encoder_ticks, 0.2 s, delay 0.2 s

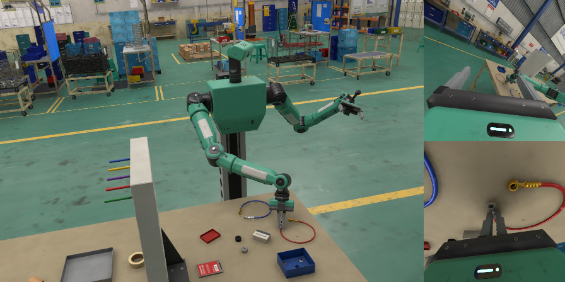R joints 63 -2 -76 47 -143 76 -102, 763 7 795, 35 -17 -92, 43 90 0, 9. L joints -29 34 72 117 -64 68 -24, 354 592 1139, 91 -40 -7, -35 -86 38, 110. Torso joints 663. Base. Camera 2015 -514 1813, -91 16 -39, 20 98 -7
2767,2026,1188,2584,426,2918,884,9,1723,2438,2865,3378,1323,2821,1773,110,663,0,0,2048

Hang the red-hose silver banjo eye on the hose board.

2771,2027,1189,2589,429,2924,883,0,1723,2438,2865,3378,1323,2821,1773,110,663,0,0,2048
